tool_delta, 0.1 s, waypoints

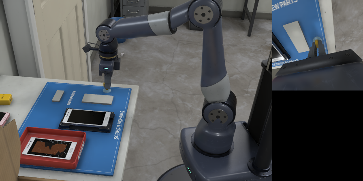R -95 715 1056, -3 100 0, 7 0 100, 9. Base. Camera 751, 1 57 82, 100 -2 0

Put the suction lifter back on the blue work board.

R500500501500500501524 B500500500
